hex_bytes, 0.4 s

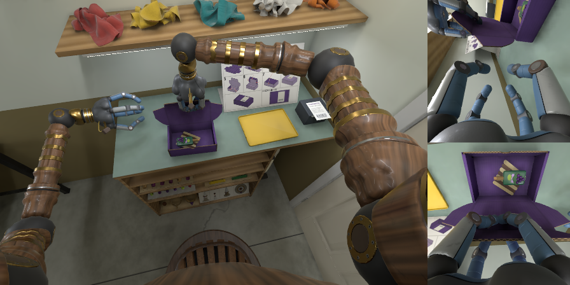R -92 608 572, -2 99 10, -79 -8 61, 2, tips 0 -11 176, 11 -2 176, -1 11 177, -11 1 177. L -338 646 587, 87 27 41, 18 59 -78, 58, tips 0 39 179, 39 0 179, 0 -38 179, -39 0 179. Base. Head -7 57. Camera 1645, 0 84 54, 100 0 0

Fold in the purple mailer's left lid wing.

8337D37F1800800800FFF8008008008008008008028058137F77F38128477E984F81682B8CBB3F800800800800800800800800800800800800800800800800800
